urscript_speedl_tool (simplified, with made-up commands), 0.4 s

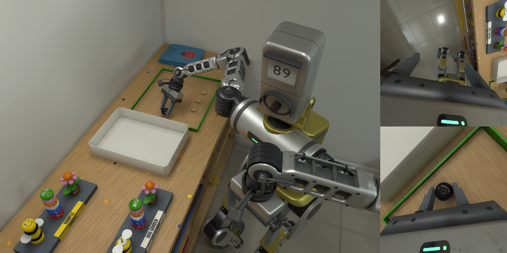R -118 1033 1210, -39 87 -32, -63 0 77, 43. L 141 669 390, 0 100 0, -61 0 80, 110. Base. Camera 1069, 0 69 73, 100 -1 0

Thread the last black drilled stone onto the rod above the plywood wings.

right: speedl(in_tool([0.186, -0.010, -0.061, -0.06, 0.00, 0.10]), a=5)
right: rq_move(174)
left: speedl(in_tool([0.000, 0.000, 0.000, 0.00, 0.00, 0.00]), a=5)
left: rq_move(0)
set_base([0.000, 0.000, 0.000])
